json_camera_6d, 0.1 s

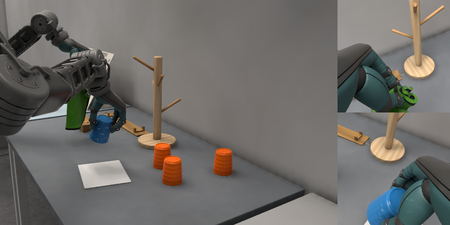R -195 37 1049, -34 84 41, 79 2 61, 44, tips 13 15 125, 21 74 125, 3 75 126, -12 65 121. L -294 -128 1232, 16 99 -3, -85 12 -51, 2, tips 16 -33 125, 22 -51 126, 4 -49 126, -12 -47 122. Base. Camera 1262, 2 -96 -27
{"right": {"position": [-0.195, 0.037, 1.049], "rotation": [-0.505, -0.538, 0.675, 0.791, 0.024, 0.611], "gripper": 0.044, "thumb": [0.013, 0.015, 0.125], "index": [0.021, 0.074, 0.125], "middle": [0.003, 0.075, 0.126], "ring": [-0.012, 0.065, 0.121]}, "left": {"position": [-0.294, -0.128, 1.232], "rotation": [0.502, -0.104, -0.859, -0.851, 0.121, -0.511], "gripper": 0.002, "thumb": [0.016, -0.033, 0.125], "index": [0.022, -0.051, 0.126], "middle": [0.004, -0.049, 0.126], "ring": [-0.012, -0.047, 0.122]}, "base": [0.000, 0.000, 0.000]}

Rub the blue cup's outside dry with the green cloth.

{"right": {"position": [-0.193, 0.057, 1.035], "rotation": [-0.697, -0.382, 0.607, 0.685, -0.106, 0.720], "gripper": 0.029, "thumb": [0.017, 0.045, 0.118], "index": [0.020, 0.058, 0.122], "middle": [0.005, 0.065, 0.123], "ring": [-0.012, 0.065, 0.121]}, "left": {"position": [-0.294, -0.128, 1.232], "rotation": [0.502, -0.104, -0.859, -0.851, 0.120, -0.512], "gripper": 0.000, "thumb": [0.021, -0.079, 0.099], "index": [0.017, -0.022, 0.110], "middle": [0.005, -0.034, 0.117], "ring": [-0.012, -0.047, 0.122]}, "base": [0.000, 0.000, 0.000]}
